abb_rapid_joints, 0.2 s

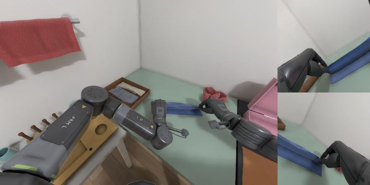R joints 60 69 -64 121 9 -38 79, 568 -248 838, 52 21 -83, 83 7 55, 0, tips 10 43 124, 17 51 125, 7 45 62, -10 43 56, -22 42 51. L joints 93 9 -114 108 -4 -106 112, 552 -19 835, 75 9 -66, -66 -4 -75, 0, tips 15 -36 125, 17 -50 125, 7 -45 62, -10 -43 56, -22 -42 51. Torso joints 175. Base. Head 12 32. Camera 170 16 1263, 73 17 -66, 20 -98 -4
T_ROB_R: MoveAbsJ [59.9,69.2,-64.0,120.6,9.4,-38.5,78.6], vmax, fine, tool0;
T_ROB_R: g_MoveTo 0.0;
T_ROB_R: Set_thumb [10.4,43.1,124.0];
T_ROB_R: Set_index [17.5,50.9,125.2];
T_ROB_R: Set_middle [6.6,45.0,62.5];
T_ROB_R: Set_ring [-10.1,43.3,55.8];
T_ROB_R: Set_little [-21.8,41.8,51.0];
T_ROB_L: MoveAbsJ [93.2,8.6,-113.6,108.2,-4.0,-106.3,111.6], vmax, fine, tool0;
T_ROB_L: g_MoveTo 0.0;
T_ROB_L: Set_thumb [14.6,-36.4,125.3];
T_ROB_L: Set_index [16.7,-50.3,125.3];
T_ROB_L: Set_middle [6.6,-45.4,62.5];
T_ROB_L: Set_ring [-10.3,-42.9,56.1];
T_ROB_L: Set_little [-21.8,-41.9,51.1];
Set_torso [175.0];
Set_base [0.0,0.0,0.0];
Set_head [11.6,31.5];

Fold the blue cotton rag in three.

T_ROB_R: MoveAbsJ [56.2,70.0,-63.2,121.3,4.4,-37.5,81.8], vmax, fine, tool0;
T_ROB_R: Set_thumb [17.4,64.5,115.3];
T_ROB_R: Set_index [20.5,30.8,115.3];
T_ROB_R: Set_middle [6.6,45.0,62.4];
T_ROB_R: Set_ring [-10.3,43.6,55.6];
T_ROB_R: Set_little [-21.4,41.7,51.0];
T_ROB_L: MoveAbsJ [92.0,8.8,-112.5,109.5,-2.1,-106.4,111.6], vmax, fine, tool0;
T_ROB_L: Set_thumb [17.2,-61.6,115.0];
T_ROB_L: Set_index [21.5,-27.6,114.8];
T_ROB_L: Set_middle [6.6,-45.4,62.4];
T_ROB_L: Set_ring [-10.5,-43.3,55.9];
T_ROB_L: Set_little [-21.1,-41.1,51.9];
Set_base [0.1,0.1,0.0];
